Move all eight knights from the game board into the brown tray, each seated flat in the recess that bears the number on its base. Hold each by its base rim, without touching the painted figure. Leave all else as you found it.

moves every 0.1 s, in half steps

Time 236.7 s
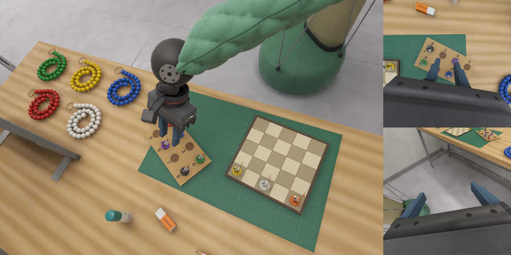C564 R471618474540552424415492449110e488676598 L463631301472589465422500563033e593534341

L607492455500476500500
L605496456500474500500
L605494458498474500500
L607494457498474500500
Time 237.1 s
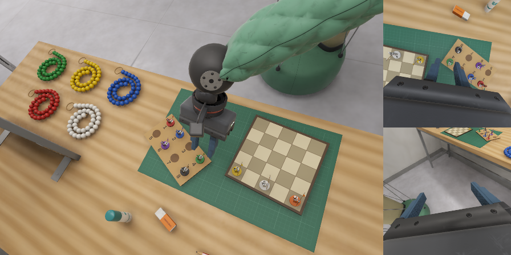C564 R471618474540552424415492449110e488676598 L484631291478589460412500548033e610533338

L605494456498474500500e561514486
L607496455500474498500
L605500456500476498500
L601504458500480500500
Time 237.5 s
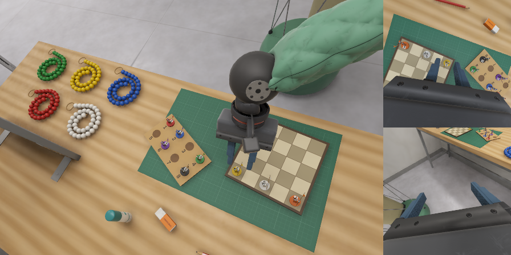C564 R471618474540552424415492449110e488676598 L506631282485589457405500532033e627535335

L593512462498486500500
L570520472
L543524485500498498500
L520522495
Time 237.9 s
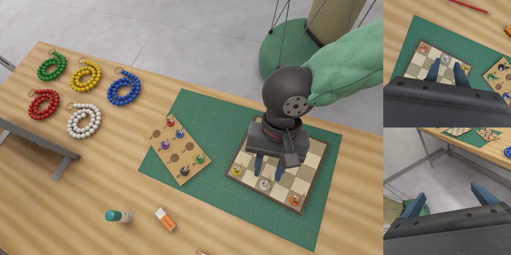C564 R471618474540552424414492449110e488676598 L518636276487589457404500528033e639541333

L506512500
L504506502
R502496504
hold
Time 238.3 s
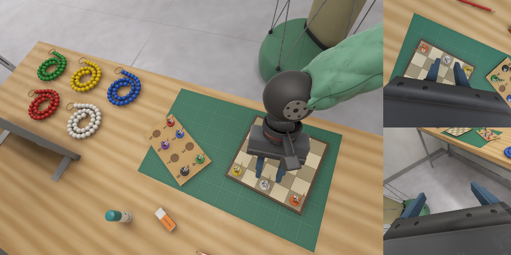C564 R471618474540552424415492449110e488676598 L518638276487589457404500528033e640542332

L502496502
hold
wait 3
L500508496
L497522488
